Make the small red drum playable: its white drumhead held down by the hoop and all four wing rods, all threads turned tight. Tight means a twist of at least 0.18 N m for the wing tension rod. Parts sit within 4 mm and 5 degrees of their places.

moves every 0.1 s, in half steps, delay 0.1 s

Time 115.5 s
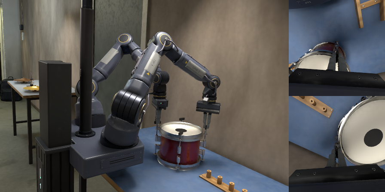C511 R584594552500600501414500551006e517496540 L523594562500600500498500600006e474497610

R497500500500560500500e488520528 L497500500500564500500
hold
hold
L499500499500500500500
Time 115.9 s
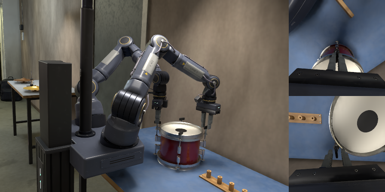C511 R584595552500600501431500572039e515499544 L523594562500600500526500597006e475499612

R499498499
hold
hold
hold
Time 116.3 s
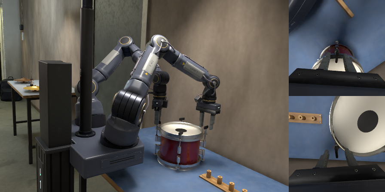C511 R584595552500600500431500572046e515499544 L523595562500600500526500597046e475499612

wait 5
R500498497
hold
hold
hold
R496500498500454500500 L497500500500454500500
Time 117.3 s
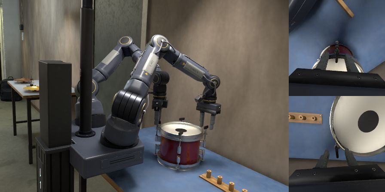C511 R584594552500600500430500572046e515499543 L523595562500600500526500597046e475499612

R496500498500408500500 L497500500500406500500
R499498499500392500500 L499498499500390500500
R499498499500390500500 L499498499500390500500
R499498499500386500500 L499498499501388501500
